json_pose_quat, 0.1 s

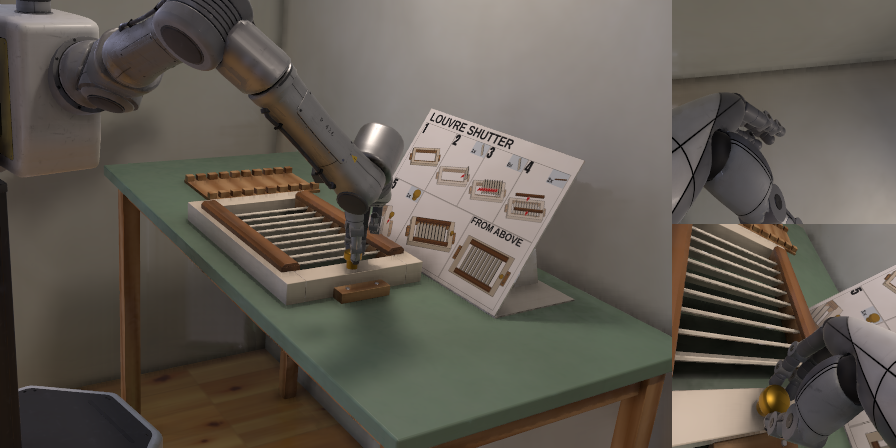R 357 -586 71, 0 0 -100, 72 69 0, 21, tips 15 28 134, 27 68 136, 7 65 134, -12 47 60. L 517 281 299, 47 -69 56, -85 -52 8, 104, tips 9 10 133, 25 -112 135, 6 -113 135, -11 -113 131. Base. Camera -583 -1493 577, 66 67 -33, 73 -68 8
{"right": {"position": [0.357, -0.586, 0.071], "rotation": [0.002, -0.391, -0.920, 0.001], "gripper": 0.021, "thumb": [0.015, 0.028, 0.134], "index": [0.027, 0.068, 0.136], "middle": [0.007, 0.065, 0.134], "ring": [-0.012, 0.047, 0.060]}, "left": {"position": [0.517, 0.281, 0.299], "rotation": [0.449, 0.426, -0.201, 0.759], "gripper": 0.104, "thumb": [0.009, 0.010, 0.133], "index": [0.025, -0.112, 0.135], "middle": [0.006, -0.113, 0.135], "ring": [-0.011, -0.113, 0.131]}, "base": [0.000, 0.000, 0.000]}

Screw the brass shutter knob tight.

{"right": {"position": [0.356, -0.585, 0.070], "rotation": [-0.003, -0.519, -0.855, -0.001], "gripper": 0.006, "thumb": [0.016, 0.052, 0.126], "index": [0.023, 0.054, 0.131], "middle": [0.006, 0.058, 0.131]}, "left": {"position": [0.517, 0.282, 0.299]}}
